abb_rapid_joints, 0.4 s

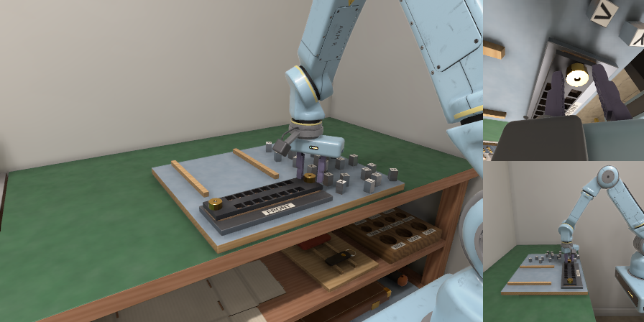R joints 2 30 -8 119 -2 36 31, 492 -63 60, 0 0 -100, -83 -56 0, 33. Torso joints 524. Camera -37 391 363, 81 -46 -37, -50 -87 0
MoveAbsJ [1.9,29.9,-8.1,119.0,-2.0,36.4,31.5], vmax, fine, tool0;
g_MoveTo 33.0;
Set_torso [524.4];

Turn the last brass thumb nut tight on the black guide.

MoveAbsJ [12.8,28.6,6.5,121.6,-14.9,34.5,-8.9], vmax, fine, tool0;
